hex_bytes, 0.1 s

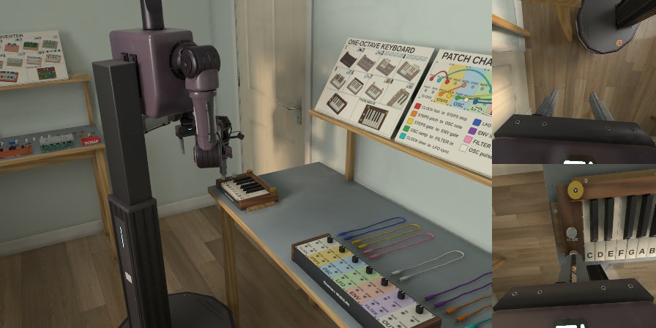R -125 727 1764, 0 100 0, 43 0 -90, 7. L -285 693 1958, 0 100 0, -90 0 -44, 60. Base. Camera 804, -1 37 93, 100 4 0

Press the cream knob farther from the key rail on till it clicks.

800800800800800800FFF800800800800800800742800800800
